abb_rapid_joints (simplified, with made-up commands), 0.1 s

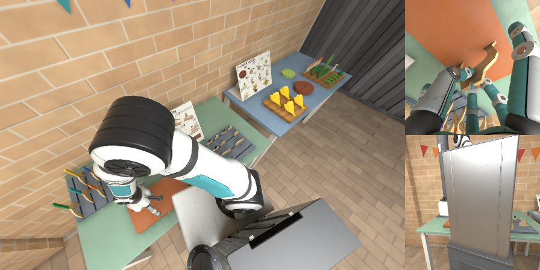R joints -64 31 128 -7 18 -30, 248 364 112, 6 2 -100, -20 98 1, 1, tips 0 -9 147, 89 -29 145, 6 6 147, -5 6 146, -89 -29 145. Torso joints 759. Base. Camera 5 160 913, 51 -23 -83, -41 -91 0
MoveAbsJ [-63.9,31.2,128.0,-7.3,18.3,-30.4], v10, fine, tool0;
g_MoveTo 1.4;
Set_thumb [0.0,-9.4,146.6];
Set_index [89.2,-28.7,144.8];
Set_middle [6.0,6.5,146.8];
Set_ring [-5.1,6.0,146.3];
Set_little [-88.9,-28.7,145.0];
Set_torso [758.8];
Set_base [0.0,0.0,0.0];

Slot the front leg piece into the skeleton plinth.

MoveAbsJ [-64.0,31.3,128.0,-7.3,18.3,-30.4], v10, fine, tool0;
g_MoveTo 1.9;
Set_thumb [0.0,-10.6,146.7];
Set_index [88.9,-28.6,145.0];
Set_middle [6.2,7.7,146.7];
Set_ring [-5.2,7.1,146.4];
Set_little [-88.6,-28.6,145.2];
